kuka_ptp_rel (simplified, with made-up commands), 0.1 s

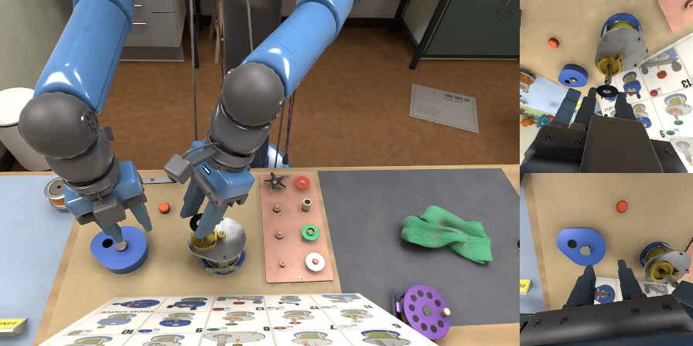R joints -8 20 67 6 -84 -21, 555 -122 105, 3 11 -99, -48 87 9, 38. L joints -21 11 82 12 -69 152, 549 -9 142, 32 -33 -89, 73 69 0, 34. Torso joints 845. Base. Camera 797 95 600, -61 -3 -79, -10 99 4

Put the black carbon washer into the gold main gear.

R: PTP_REL {A1 0.49, A2 0.46, A3 -1.30, A4 -1.35, A5 0.34, A6 -10.37}
L: PTP_REL {A1 -0.02, A2 0.05, A3 -0.08, A4 -0.01, A5 0.02, A6 0.01}
L: GRIP(31.7)
